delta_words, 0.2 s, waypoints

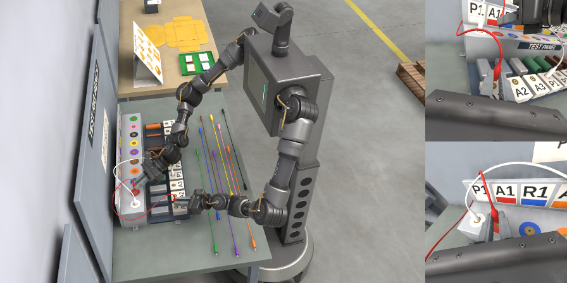R -362 1350 1171, -75 44 -49, -55 0 84, 12. L -178 1411 1126, -92 29 25, 26 0 97, 12. Base. Camera 1494, -1 68 73, 100 2 0

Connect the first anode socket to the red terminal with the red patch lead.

R left 2 down 8 away 1 tipnear 1 tipleft 1 close 12 L right 3 down 8 away 1 close 12 B500500500
